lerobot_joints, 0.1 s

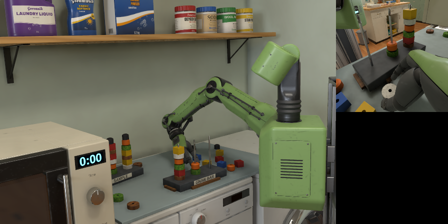R joints -56 140 68 96 79, 403 -365 42, -60 2 -80, 4 100 0, 29, tips 15 16 125, 15 77 125, 6 44 74, -10 41 66. Torso joints 525. Base. Camera 82 1069 508, 28 -94 -17, -96 -28 -5
{"j1.pos": -55.7, "j2.pos": 140.0, "j3.pos": 68.0, "j4.pos": 96.4, "j5.pos": 79.3, "grip.pos": 30, "thumb_x.pos": 15.0, "thumb_y.pos": 16.3, "thumb_z.pos": 124.7, "index_x.pos": 14.8, "index_y.pos": 77.2, "index_z.pos": 125.4, "middle_x.pos": 6.4, "middle_y.pos": 43.6, "middle_z.pos": 74.0, "ring_x.pos": -9.9, "ring_y.pos": 40.5, "ring_z.pos": 65.8, "t1.pos": 524.6, "forward.pos": 0.0, "left.pos": 0.0, "turn_left.pos": 0.0}

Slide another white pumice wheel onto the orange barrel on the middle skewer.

{"j1.pos": -57.9, "j2.pos": 140.7, "j3.pos": 67.6, "j4.pos": 95.5, "j5.pos": 77.3, "grip.pos": 25, "thumb_x.pos": 14.9, "thumb_y.pos": 20.2, "thumb_z.pos": 124.7, "index_x.pos": 14.8, "index_y.pos": 72.3, "index_z.pos": 125.4, "middle_x.pos": 6.4, "middle_y.pos": 43.9, "middle_z.pos": 73.7, "ring_x.pos": -9.9, "ring_y.pos": 40.5, "ring_z.pos": 65.9, "t1.pos": 524.7, "forward.pos": 0.0, "left.pos": 0.0, "turn_left.pos": 0.0}
